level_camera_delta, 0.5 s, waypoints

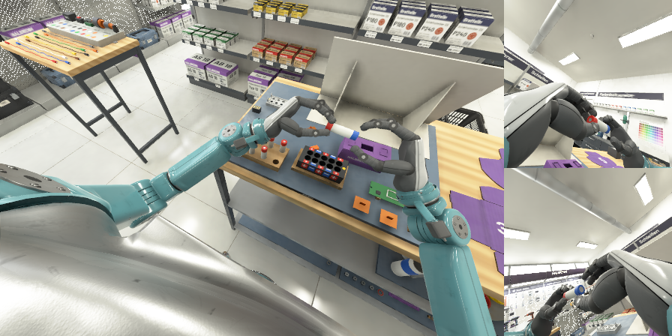R 230 267 259, -88 -4 48, 39 -64 66, 34, tips 15 22 124, 24 71 126, 6 71 125. L 161 262 295, 88 0 -47, -37 64 -68, 11, tips 15 -32 124, 24 -57 125, 6 -59 125. Base. Camera 477, 0 82 57, 100 0 0

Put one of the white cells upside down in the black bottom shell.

R489500506501501501494t500504501i500494500m500496501 L500500500500500500489t501493498i499505498m500504498 B500500500
